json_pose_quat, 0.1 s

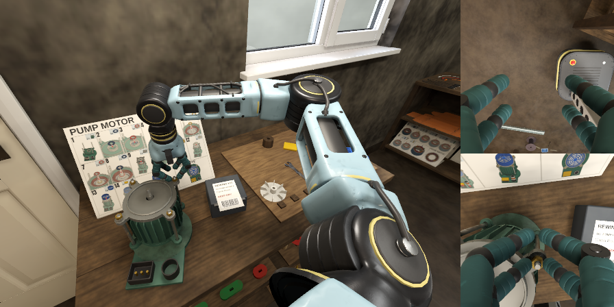R 504 -278 189, 15 -9 -98, -48 -88 0, 4, tips 18 -10 131, 19 9 130, -19 14 131, -19 -14 131. L 303 400 241, 0 0 -100, 0 -100 0, 56, tips 19 36 131, 19 -36 131, -19 -37 131, -19 36 131. Base. Head -49 37. Camera 109 -65 574, 52 -60 -61, -76 -65 0
{"right": {"position": [0.504, -0.278, 0.189], "rotation": [0.023, 0.966, -0.244, 0.086], "gripper": 0.004, "thumb": [0.018, -0.010, 0.131], "index": [0.019, 0.009, 0.130], "middle": [-0.019, 0.014, 0.131], "ring": [-0.019, -0.014, 0.131]}, "left": {"position": [0.303, 0.400, 0.241], "rotation": [0.002, 1.000, 0.001, 0.002], "gripper": 0.056, "thumb": [0.019, 0.036, 0.131], "index": [0.019, -0.036, 0.131], "middle": [-0.019, -0.037, 0.131], "ring": [-0.019, 0.036, 0.131]}, "base": [0.000, 0.000, 0.000], "head": [-0.861, 0.654]}

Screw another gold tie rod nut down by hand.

{"right": {"gripper": 0.018, "thumb": [0.018, -0.017, 0.130], "index": [0.019, 0.017, 0.131], "middle": [-0.019, 0.017, 0.131], "ring": [-0.019, -0.017, 0.131]}, "left": {"index": [0.019, -0.037, 0.131]}, "head": [-0.860, 0.654]}
